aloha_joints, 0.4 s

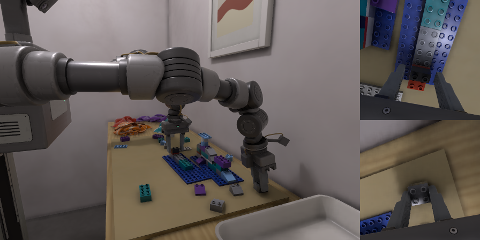R joints 92 17 -116 44 -63 12 -52, 727 -303 34, 21 -2 -98, -11 -99 -1, 31. L joints 104 -2 -120 80 -62 18 -92, 550 25 63, 0 0 -100, -100 -8 0, 49. Torso joints 659. Base. Camera 302 -756 361, 32 92 -20, 94 -33 -1
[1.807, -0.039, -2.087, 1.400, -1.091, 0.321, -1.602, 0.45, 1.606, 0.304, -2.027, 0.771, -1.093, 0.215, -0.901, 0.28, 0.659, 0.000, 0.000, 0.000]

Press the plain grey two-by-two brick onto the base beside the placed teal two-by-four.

[1.852, -0.014, -2.069, 1.404, -1.120, 0.363, -1.594, 0.45, 1.676, 0.328, -1.993, 0.855, -1.167, 0.195, -0.846, 0.00, 0.659, 0.000, 0.000, 0.000]
